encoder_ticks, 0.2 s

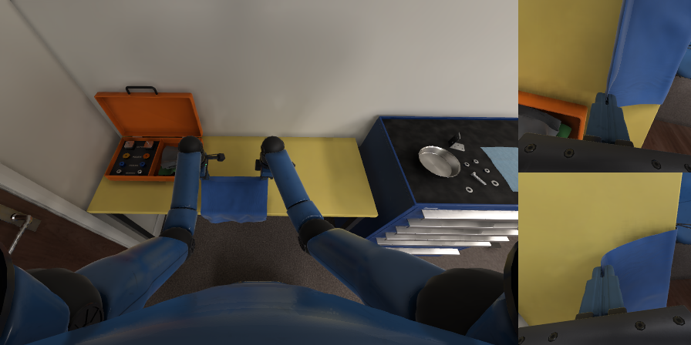R joints -20 25 71 4 -90 -70, 579 -20 105, 9 11 -99, -100 0 -9, 3. L joints 2 20 80 0 -95 89, 579 228 106, 9 0 -100, -100 0 -9, 2. Torso joints 774. Base. Head 0 57. Camera 100 0 887, 54 0 -84, 0 -100 0
1825,2336,2860,2097,1029,1247,3,2066,2277,2955,2051,971,3056,2,774,0,0,2048,2048,2701

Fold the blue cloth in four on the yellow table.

1832,2376,2791,2090,1061,1237,6,2065,2312,2896,2051,1006,3056,0,774,0,0,2048,2048,2701
